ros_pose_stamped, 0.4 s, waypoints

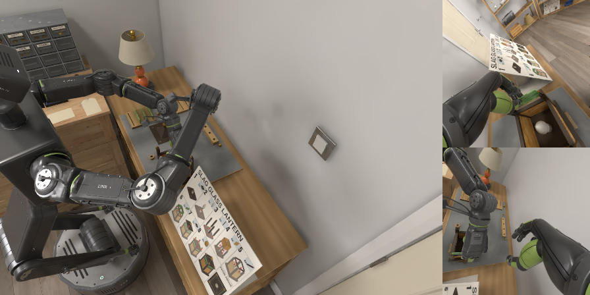R 523 -262 433, 0 1 -100, 65 76 1, 41, tips 15 19 124, 24 75 126, 6 75 125, -10 41 66, -22 39 59. L 442 -220 209, -3 -7 -100, 14 99 -7, 0, tips 15 -41 124, 23 -53 126, 5 -54 125, -10 -41 58, -20 -38 54. Base. Camera 101 -791 1130, 44 43 -78, 77 -64 8
right_pose: {position: {x: 0.5225, y: -0.2624, z: 0.4325}, orientation: {x: -0.345, y: -0.939, z: -0.004, w: 0.003}}
right_gripper: {position: 0.0410}
right_thumb: {thumb_x: 0.0150, thumb_y: 0.0187, thumb_z: 0.1243}
right_index: {index_x: 0.0241, index_y: 0.0747, index_z: 0.1256}
right_middle: {middle_x: 0.0062, middle_y: 0.0748, middle_z: 0.1251}
right_ring: {ring_x: -0.0098, ring_y: 0.0407, ring_z: 0.0655}
right_little: {little_x: -0.0217, little_y: 0.0392, little_z: 0.0592}
left_pose: {position: {x: 0.4420, y: -0.2198, z: 0.2087}, orientation: {x: -0.072, y: -0.997, z: 0.036, w: 0.012}}
left_gripper: {position: 0.0000}
left_thumb: {thumb_x: 0.0150, thumb_y: -0.0407, thumb_z: 0.1241}
left_index: {index_x: 0.0233, index_y: -0.0532, index_z: 0.1256}
left_middle: {middle_x: 0.0054, middle_y: -0.0539, middle_z: 0.1248}
left_ring: {ring_x: -0.0096, ring_y: -0.0411, ring_z: 0.0577}
left_little: {little_x: -0.0204, little_y: -0.0383, little_z: 0.0541}
base: {forward: 0.0000, left: 0.0000, turn_left: 0.000}

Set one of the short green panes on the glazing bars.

right_pose: {position: {x: 0.5226, y: -0.2619, z: 0.4326}, orientation: {x: -0.345, y: -0.939, z: -0.004, w: 0.003}}
right_gripper: {position: 0.0414}
right_thumb: {thumb_x: 0.0145, thumb_y: 0.0189, thumb_z: 0.1243}
right_index: {index_x: 0.0242, index_y: 0.0754, index_z: 0.1256}
right_ring: {ring_x: -0.0098, ring_y: 0.0407, ring_z: 0.0656}
right_little: {little_x: -0.0211, little_y: 0.0393, little_z: 0.0584}
left_pose: {position: {x: 0.4426, y: -0.2185, z: 0.1943}, orientation: {x: -0.065, y: -0.995, z: 0.076, w: -0.003}}
left_thumb: {thumb_x: 0.0173, thumb_y: -0.0570, thumb_z: 0.1177}
left_index: {index_x: 0.0213, index_y: -0.0443, index_z: 0.1219}
left_middle: {middle_x: 0.0057, middle_y: -0.0475, middle_z: 0.1216}
left_ring: {ring_x: -0.0097, ring_y: -0.0412, ring_z: 0.0572}
left_little: {little_x: -0.0199, little_y: -0.0384, little_z: 0.0543}
base: {forward: 0.0000, left: 0.0000, turn_left: 0.001}
